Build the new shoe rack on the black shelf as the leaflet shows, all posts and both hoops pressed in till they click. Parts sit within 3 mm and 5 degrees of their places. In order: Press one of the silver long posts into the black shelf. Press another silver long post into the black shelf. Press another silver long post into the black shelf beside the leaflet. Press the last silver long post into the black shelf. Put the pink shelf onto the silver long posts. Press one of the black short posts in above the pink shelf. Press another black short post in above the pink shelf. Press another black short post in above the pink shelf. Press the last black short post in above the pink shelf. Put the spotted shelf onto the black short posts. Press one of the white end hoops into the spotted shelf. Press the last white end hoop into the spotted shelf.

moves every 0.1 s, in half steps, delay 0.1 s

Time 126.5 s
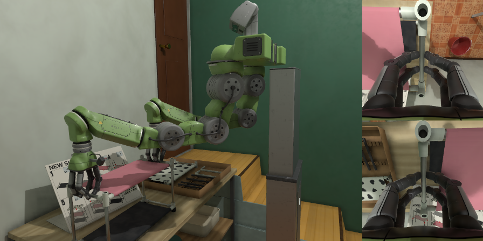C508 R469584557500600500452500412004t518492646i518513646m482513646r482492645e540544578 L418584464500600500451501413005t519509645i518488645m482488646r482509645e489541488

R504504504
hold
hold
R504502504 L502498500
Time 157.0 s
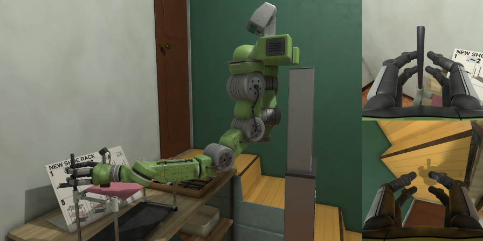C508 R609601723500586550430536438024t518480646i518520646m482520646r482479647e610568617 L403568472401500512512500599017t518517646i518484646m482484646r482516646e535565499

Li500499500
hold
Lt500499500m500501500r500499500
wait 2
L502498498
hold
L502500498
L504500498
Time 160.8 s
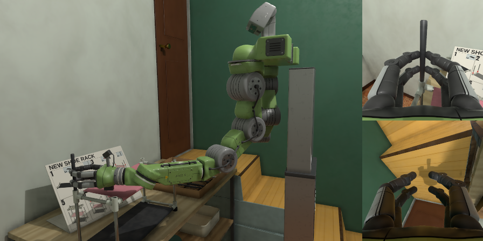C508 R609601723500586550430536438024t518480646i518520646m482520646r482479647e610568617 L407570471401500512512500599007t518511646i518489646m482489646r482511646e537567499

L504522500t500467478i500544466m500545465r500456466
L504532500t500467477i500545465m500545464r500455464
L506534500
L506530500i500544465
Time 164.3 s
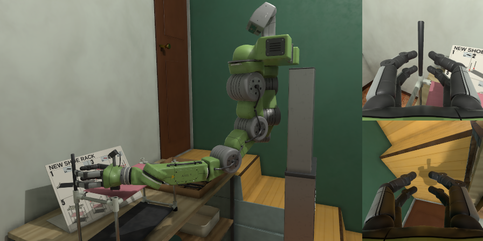C508 R609601723500586550430536438024t518480646i518520646m482520646r482479647e610568617 L413569472401500513513501599021t519519646i518482646m482482647r482518647e542568501

L509468564482518506500
L495460582476522508500
L486456594474524508500
L484458598474524508500
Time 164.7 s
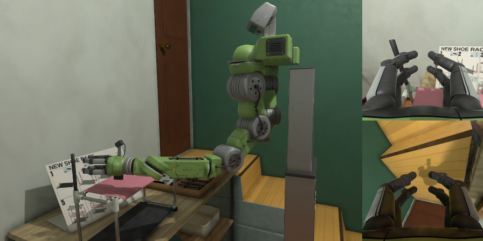C508 R609601723500586550430536438024t518480646i518520646m482520646r482479647e610568617 L414562486403499526525516595020t519518646i518482647m482482647r482518647e544568503

L488462600474526508500
L492470602474526506500
L498480604474526506500
L500486606474528506500
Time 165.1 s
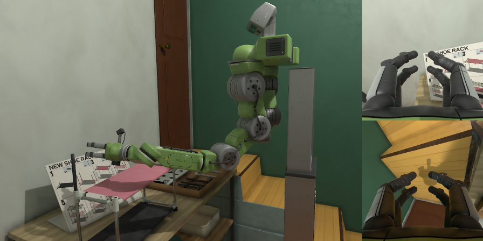C508 R609601723500586550430536438024t518480646i518520646m482520646r482479647e610568617 L412556508409501542540535585020t519518646i518482647m482482647r482518647e541567505

L504492608474528504500
L506496608474528504500
L512498606474528506500
L516500604474528506500
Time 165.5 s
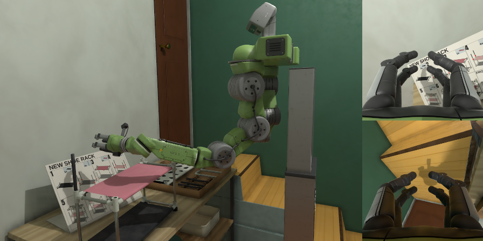C508 R609601723500586550430536438024t518480646i518520646m482520646r482479647e610568617 L413555532419508558553551567020t519518646i518482647m482482647r482518647e538565508

L520504604474528506500
L522506602474528506500
L528510601474528506500
L532514599474528506500
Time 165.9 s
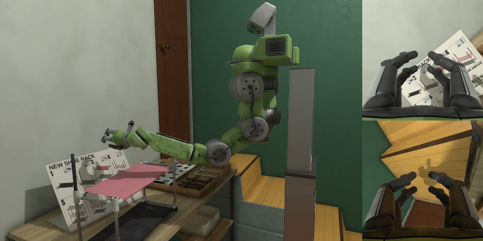C508 R609601723500586550430536438024t518480646i518520646m482520646r482479647e610568617 L417556554431517571562565545020t519518646i518482647m482482647r482518647e535564512

L534516597474528508500
L538516595474528508500
L542518591474528508500
L544520587474528508500
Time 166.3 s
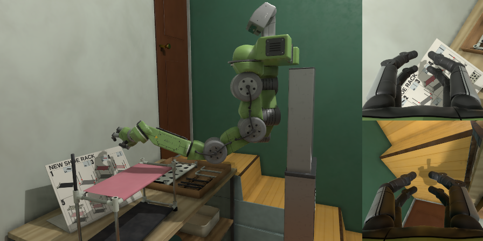C508 R609601723500586550430536438024t518480646i518520646m482520646r482479647e610568617 L425560575445528579564574518020t519518646i518482647m482482647r482518647e534563516

L549524585476528508500
L551526583476528508500
L553526579476530508500
L557528575474530508500
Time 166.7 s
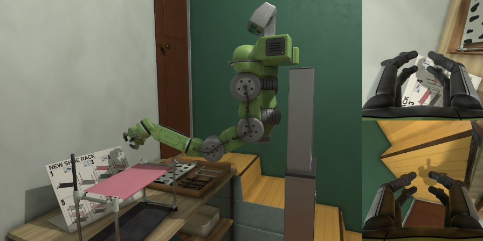C508 R609601723500586550430536438024t518480646i518520646m482520646r482479647e610568617 L435566594459540582561579492020t519518646i518482647m482482647r482518647e533562521

L559530569476528508500
L561532567476528508500
L563532563476530508500
L565532559476530508500
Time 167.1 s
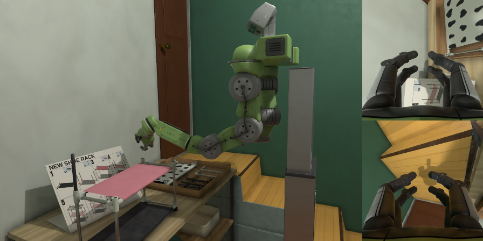C508 R609602723500586550430536438024t518480646i518520646m482520646r482479647e610568617 L448573609473553581551579466020t519518646i518482647m482482647r482518647e533561527

L565534555476530508500
L567536551476530510500
L569536545478530510500
L569538541478528508500
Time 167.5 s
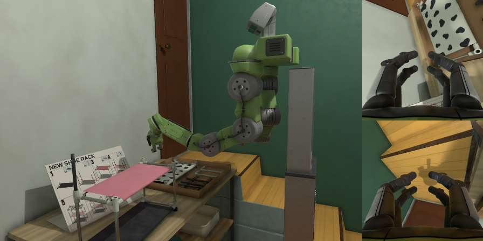C508 R609602723500586550430536438024t518480646i518520646m482520646r482479647e610568617 L462581620486565575536574443020t519518646i518482647m482482647r482518647e534560532

L571538537478528508500
L569538533478530510500
L570538529476530510500
L570538527476530510500
